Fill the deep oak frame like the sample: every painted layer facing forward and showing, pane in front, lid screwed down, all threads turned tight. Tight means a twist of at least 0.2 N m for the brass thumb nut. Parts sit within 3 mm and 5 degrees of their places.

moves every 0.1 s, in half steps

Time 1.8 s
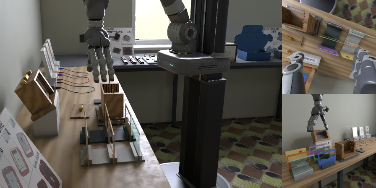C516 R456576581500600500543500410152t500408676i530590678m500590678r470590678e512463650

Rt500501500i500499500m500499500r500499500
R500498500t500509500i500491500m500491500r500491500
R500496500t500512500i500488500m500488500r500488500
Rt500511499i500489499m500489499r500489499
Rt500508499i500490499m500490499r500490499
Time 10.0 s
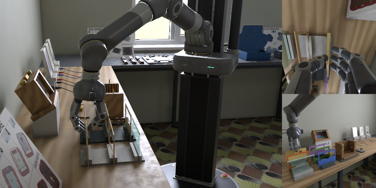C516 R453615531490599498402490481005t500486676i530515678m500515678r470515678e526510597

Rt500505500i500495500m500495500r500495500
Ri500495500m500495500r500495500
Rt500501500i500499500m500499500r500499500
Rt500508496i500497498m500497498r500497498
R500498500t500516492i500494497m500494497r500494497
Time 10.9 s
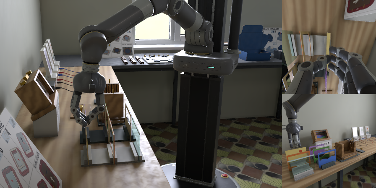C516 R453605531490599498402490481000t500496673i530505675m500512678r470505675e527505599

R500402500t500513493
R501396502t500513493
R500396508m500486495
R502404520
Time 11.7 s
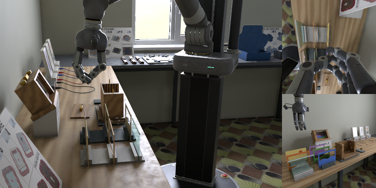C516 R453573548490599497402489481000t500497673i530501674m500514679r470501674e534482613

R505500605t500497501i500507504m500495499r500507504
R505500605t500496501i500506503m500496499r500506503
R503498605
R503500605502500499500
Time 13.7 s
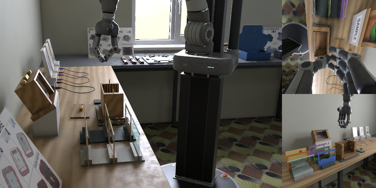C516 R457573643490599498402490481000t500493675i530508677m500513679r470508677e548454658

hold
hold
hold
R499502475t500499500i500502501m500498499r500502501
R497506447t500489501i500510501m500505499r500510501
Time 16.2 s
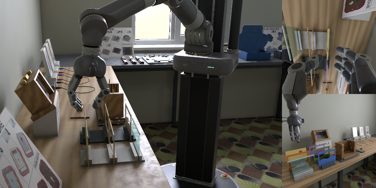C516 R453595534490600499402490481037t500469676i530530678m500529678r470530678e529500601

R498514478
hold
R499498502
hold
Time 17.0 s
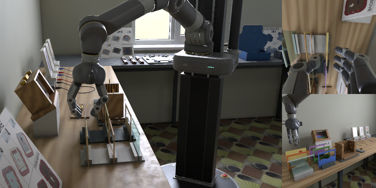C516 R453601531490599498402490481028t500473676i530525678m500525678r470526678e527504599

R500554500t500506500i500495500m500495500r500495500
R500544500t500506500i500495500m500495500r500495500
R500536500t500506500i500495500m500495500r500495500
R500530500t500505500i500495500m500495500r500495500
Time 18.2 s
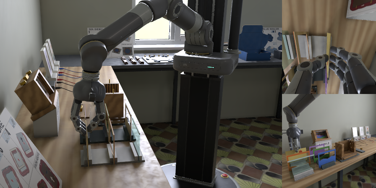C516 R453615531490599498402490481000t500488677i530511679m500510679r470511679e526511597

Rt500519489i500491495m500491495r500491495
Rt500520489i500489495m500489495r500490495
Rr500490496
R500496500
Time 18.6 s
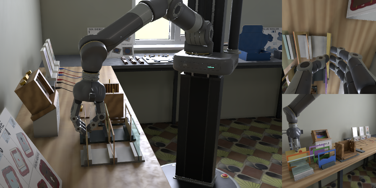C516 R453615531490599498402490481000t500490675i530510678m500510678r470510677e526511597

R500476500
R500452500
R500428500
R500414500
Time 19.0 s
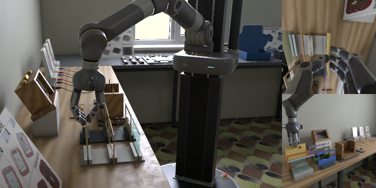C516 R453606531490599498402489481000t500490675i530510678m500510678r470510678e527506598

R500402500
R501396502
R500394508
R502402520
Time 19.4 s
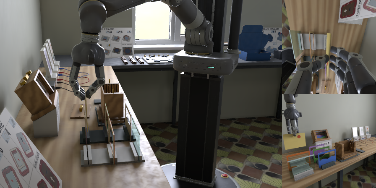C516 R453580532490599498402489481000t500490675i530510678m500510678r470510678e529498602

R502432551
R503464584
R504484601
R505494605
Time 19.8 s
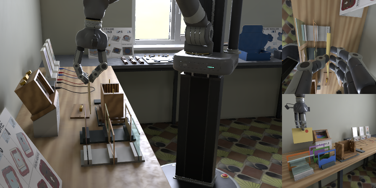C516 R453573551490599497402489481000t500490675i530510678m500510678r470510678e534482612

R505500607
R505500607
R504498607
R503498605
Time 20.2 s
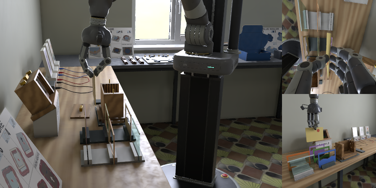C516 R454573574490599497402489481000t500490675i530510678m500510678r470510678e539470625

R505500605
R505500605
R503500605
R503500605
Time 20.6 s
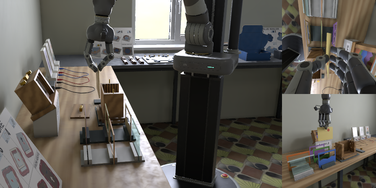C516 R455573598490599497402489481000t500490675i530510678m500510678r470510678e542462637

R505500605
R505498607
R505498607
R505500605
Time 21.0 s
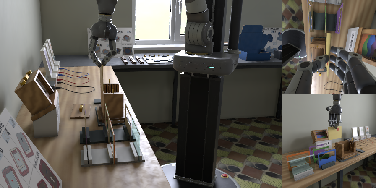C516 R456573618490599497402489481000t500490675i530510678m500510678r470510678e545456648

R504500601
R502498595
R502500574
R502500551
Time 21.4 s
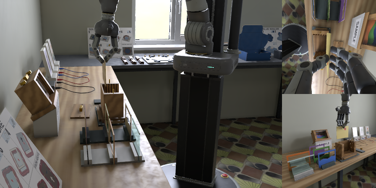C516 R457573640490599497402489481000t500490675i530510678m500510678r470510678e548454657

R501500527
hold
hold
hold
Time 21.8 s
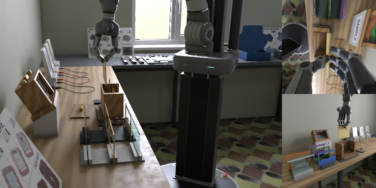C516 R457573642490599498402490481000t500490675i530510678m500510678r470510678e548453658

hold
R499520498
R498538499
R498538499
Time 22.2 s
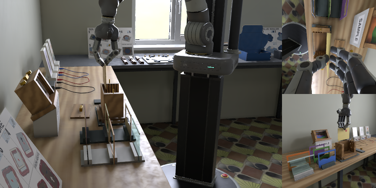C516 R457577642490599498402490481000t500490675i530510678m500510678r470510678e546454656

R500530500
R502524501
R500524500
R500534500
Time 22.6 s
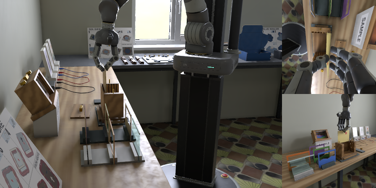C516 R457584642490599498402490481000t500490675i530510678m500510678r470510678e543456653

R501544502
R502556499
R502564499
R501564502
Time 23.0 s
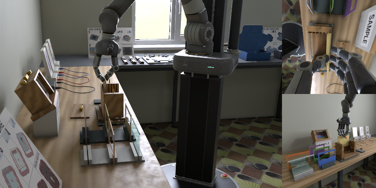C516 R457597642490600498402490481000t500490675i530510678m500510678r470510678e536459649

R501554502
R501540502
R500528500
R499514502
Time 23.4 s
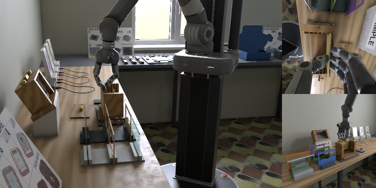C516 R458606642490600498402490481000t500490675i530510678m500510678r470510678e530463647

hold
R499500502
hold
Rt500514494i500492497m500492497r500492497
Rt500505498i500497499m500497499r500497499
R498494501t500499500i500501500m500501500r500501500
R499472498t500498500i500502500m500502500r500502500
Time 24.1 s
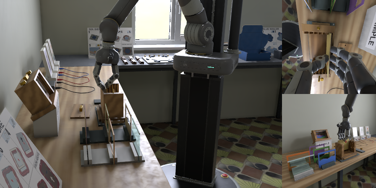C516 R457606642490599498402490481000t500489676i530510678m500510678r470510678e530463647

R497450488t500497500i500503500m500503500r500503500
R491454453t500497499i500504500m500504500r500504500
R484474415t500487499i500512500m500512500r500512500
R478492394t500483500i500516500m500516500r500516500e499520446
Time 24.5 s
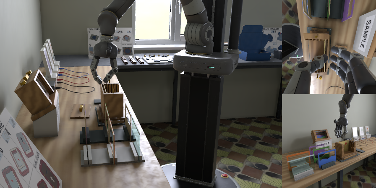C516 R455597632490599498402490481010t500483675i530516678m500516678r470516678e535461645

R477500392
R477500392
R477500392
R479502391
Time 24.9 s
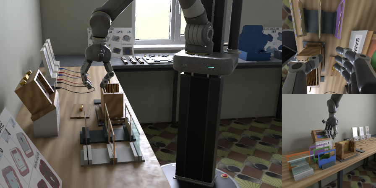C516 R450597608490600499402490481036t500469676i530529678m500529678r470529678e533468632

R479502391
R478500394
R478500402
R484500421
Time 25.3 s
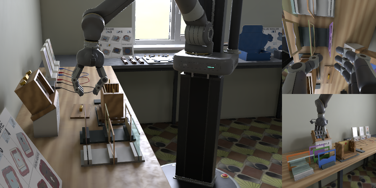C516 R446597587490600499402490481037t500469676i530529678m500529678r470529678e530477621

R490500445
R495500474
R498500494
hold
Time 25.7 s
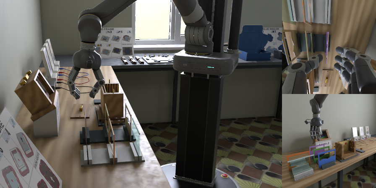C516 R444597577490599499402490481037t500469676i530529678m500529678r470529678e529481617

hold
R499520498t500504500i500496500m500496500r500496500
R499540498t500505500m500495500
R499552498t500505500i500496500r500496500
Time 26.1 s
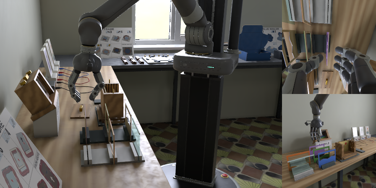C516 R444602577490599498402490481032t500471676i530527678m500526678r470527678e527483616

R499552498t500505500i500496500m500495500r500496500
R499546498t500505500i500496500m500495500r500496500
R499536498t500505500i500496500r500496500
R500530500t500505500i500496500m500495500r500496500
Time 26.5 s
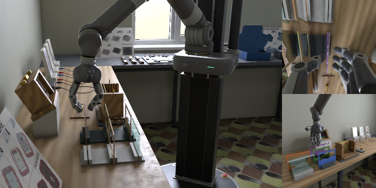C516 R444612577490600498402490481021t500477676i530522678m500521678r470522678e524487613

R500526500t500505500i500496500m500495500r500496500
R500516500t500505500i500496500m500495500r500496500
R500504500t500505500i500496500m500495500r500496500
Rt500505500i500496500m500495500r500496500
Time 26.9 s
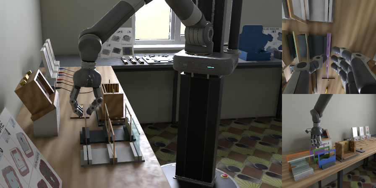C516 R444615577490599498402490481010t500482676i530518678m500515678r470518678e523489613

Rt500505500i500496500m500495500r500496500
Rt500505500i500496500m500495500r500495500
Rt500505500i500495500m500495500r500495500
Rt500502500i500495500m500499500r500495500
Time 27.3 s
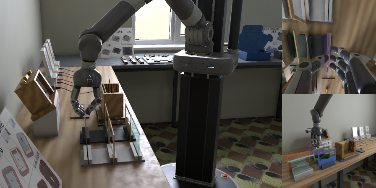C516 R444615577490599498402490481000t500487676i530513678m500511679r470512678e523489613

Rt500499500i500495500r500495500
Rt500501499i500498500m500498499r500499500
Rt500509496i500498498m500494498r500497498
R500496500t500518492i500494497m500491496r500494497
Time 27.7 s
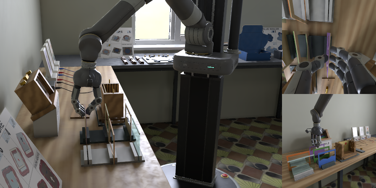C516 R444615577490599498402490481000t500487676i530510678m500510678r470510678e523489613

R500476500t500522489i500491496m500488495r500491496
R500452500r500491496
R500426500t500520490
R500408500r500490496
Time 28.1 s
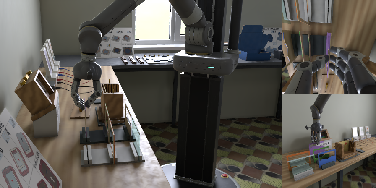C516 R444608577490599498402490481000t500489675i530510678m500509678r470510678e526484615

R500396500
R501392504
R503394512
R507404525
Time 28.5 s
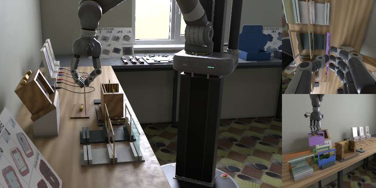C516 R444582578489599498402489481000t500489675i530510678m500509678r470509678e532475622

R515436558
R521470590
R525490603
R526498607
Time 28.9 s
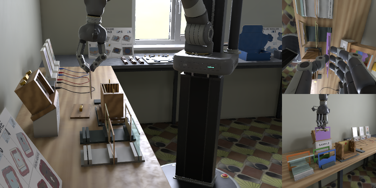C516 R448573595489599498402489481000t500489675i530510678m500509678r470509678e539465633

R528500606
R528500606
R526500607
R526500605
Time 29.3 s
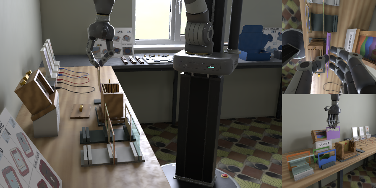C516 R454573616489599497403489481000t500489675i530510678m500509678r470509678e545457646

R525498603
R526498597
R520500576
R513502552
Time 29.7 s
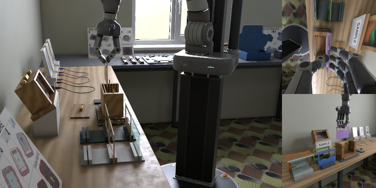C516 R460573639489599497402489481000t500489675i530510678m500509678r470509678e550453657

R505500526
R502498508
R500500500
hold
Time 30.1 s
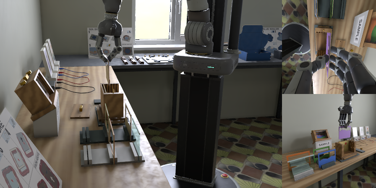C516 R461573643490599498402490481000t500489675i530510678m500509678r470509678e551453659

hold
hold
R499520502
R497538503
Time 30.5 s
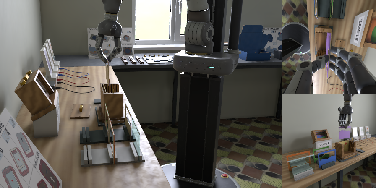C516 R460575643490599498402490481000t500489675i530510678m500509678r470509678e550453658

R498540501t500519491i500490496m500488495
R499530498500498500500
R502524499
R500524500
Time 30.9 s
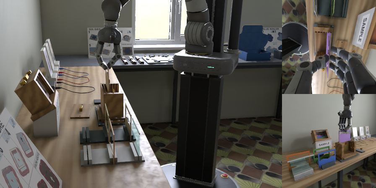C516 R460582643490600498403490480000t500489675i530510678m500509678r470510678e546455654

R500532500
R500544500
R500558500
R501566502
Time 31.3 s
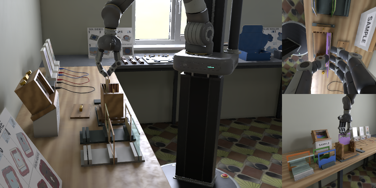C516 R460592643491600498402490480000t500489675i530510678m500509678r470509678e540458650

R502562501
R502554501e471520477
R501540502
R500528500
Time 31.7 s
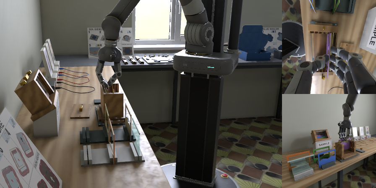C516 R460604643491600498402490480000t500489675i530510678m500509678r470509678e533462646

R501514502
hold
hold
R499498502t500514494i500493497m500490496r500493497
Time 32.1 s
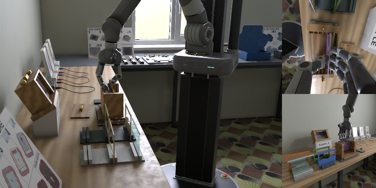C516 R461606643490600498403490480000t500489675i530510678m500509678r470509678e532463645

R498492501t500505498i500497499m500497499r500498499
R500470500t500499500i500501500m500501500r500501500
R504452493t500498500i500502500m500502500r500502500
R520456461t500497500i500503500m500503500r500503500
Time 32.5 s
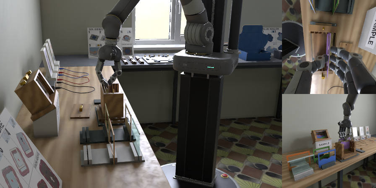C516 R461600642490599498403490480001t500487676i530511678m500511678r470511678e536460647

R535474426t500496500i500504500m500504500r500504500
R544490406t500488500i500510500m500509499r500510500
R549498403t500483500i500517500m500519499r500516499
R549500403i500514500m500515500r500515500
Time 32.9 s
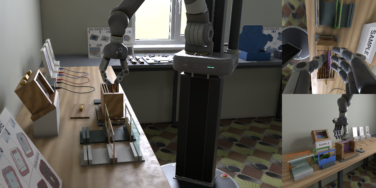C516 R470597624490599498403490480020t500477676i530521678m500521678r470521678e545458643

R547502403m500509500r500509500
R547502403
R548500405
R546500408
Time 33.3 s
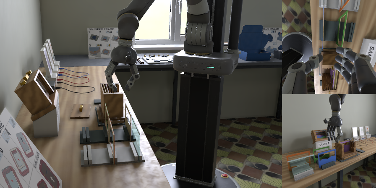C516 R480597602490599499403490480038t500469676i530530678m500530678r470529678e551460636

R542500413498502501500
R534502430
R524500452
R512500478
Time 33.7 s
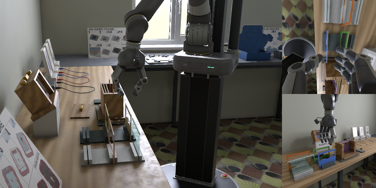C516 R488597587489599498402489481038t500468676i530530678m500530678r470530678e555462630

R502500493
hold
hold
R500520500t500505500i500496500m500497500r500497500
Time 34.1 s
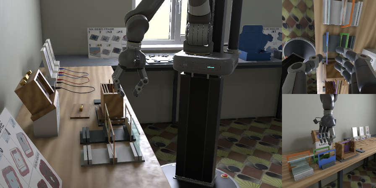C516 R488597586490599498402489481038t500468676i530530678m500530678r470530678e555462630

R499540498m500496500r500496500
R499550496t500505500i500495500m500496500r500496500
R499552496t500505500i500495500m500496500r500496500
R500546500t500505500i500496500m500496500r500496500
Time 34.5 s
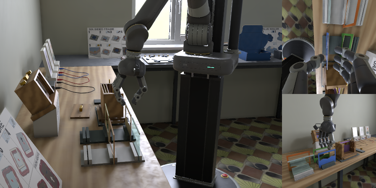C516 R488607585490599498402490481028t500474676i530525678m500525678r470525678e551466623

R500536500t500505500i500495500m500496500r500496500
R500530500t500505500i500496500m500496500r500496500
R500526500t500505500i500496500m500496500r500496500
R500516500t500505500i500495500m500496500r500496500
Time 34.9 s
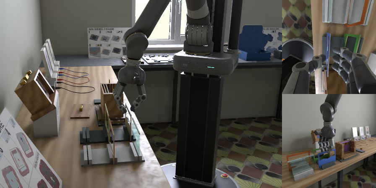C516 R488615585490599498402490481018t500479676i530520678m500521678r470521678e548469620

Rt500505500m500496500r500496500
Rt500505500i500495500m500496500r500496500
Rt500505500i500495500m500496500r500496500
Rt500505500i500495500m500496500r500496500
